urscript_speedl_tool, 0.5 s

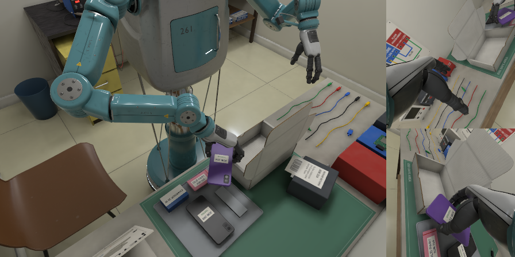R 89 638 482, -1 100 0, 99 1 -14, 64, tips 15 7 124, 21 86 125, 4 87 125. L 386 517 768, 0 100 0, -26 0 97, 96, tips 15 12 123, 21 -106 124, 4 -106 125. Base. Camera 749, 0 73 68, 100 0 0

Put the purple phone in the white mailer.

speedl(in_tool([0.124, 0.136, 0.006, -0.01, 0.01, 0.93]), a=5) # right
rq_move(124) # right
set_thumb([0.000, 0.000, 0.000]) # right
set_index([0.000, 0.000, 0.000]) # right
set_middle([0.000, 0.000, 0.000]) # right
speedl(in_tool([0.000, 0.000, 0.000, 0.00, 0.00, 0.00]), a=5) # left
rq_move(0) # left
set_thumb([0.000, 0.000, 0.000]) # left
set_index([0.000, 0.000, 0.000]) # left
set_middle([0.000, 0.000, 0.000]) # left
set_base([0.000, 0.000, 0.000])
